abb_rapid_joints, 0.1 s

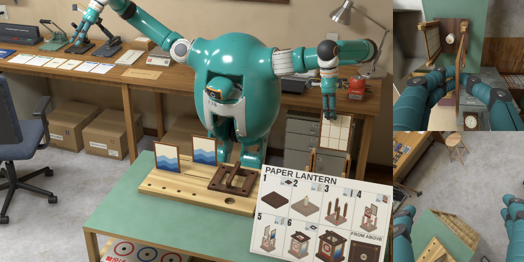R joints 41 120 1 97 -82 87 -25, 405 -522 525, 59 -29 -75, -68 -68 -28, 126, tips 0 -75 146, 12 74 147, -12 74 147. L joints 113 111 -83 109 -78 106 -158, 335 491 361, 7 18 -98, -100 -1 -7, 0, tips 0 8 145, 12 -8 146, -12 -7 146. Torso joints 482. Base. Camera 1924 715 1221, -78 -37 -51, -41 91 -3
T_ROB_R: MoveAbsJ [41.0,119.9,1.5,96.7,-82.4,87.3,-25.4], vmax, fine, tool0;
T_ROB_R: g_MoveTo 126.1;
T_ROB_R: Set_thumb [0.0,-74.9,145.6];
T_ROB_R: Set_index [11.5,73.7,146.7];
T_ROB_R: Set_middle [-11.5,73.6,146.7];
T_ROB_L: MoveAbsJ [113.4,111.1,-82.8,109.3,-78.0,105.7,-157.7], vmax, fine, tool0;
T_ROB_L: g_MoveTo 0.0;
T_ROB_L: Set_thumb [0.0,8.2,144.9];
T_ROB_L: Set_index [11.5,-7.6,146.1];
T_ROB_L: Set_middle [-11.5,-7.0,146.4];
Set_torso [481.9];
Set_base [0.0,0.0,0.0];

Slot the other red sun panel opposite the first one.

T_ROB_L: MoveAbsJ [113.1,110.9,-82.9,110.0,-77.9,105.2,-156.8], vmax, fine, tool0;
T_ROB_L: Set_thumb [0.0,-8.7,136.1];
T_ROB_L: Set_index [11.5,5.2,140.3];
T_ROB_L: Set_middle [-11.5,6.7,139.7];
Set_base [0.0,0.2,0.0];
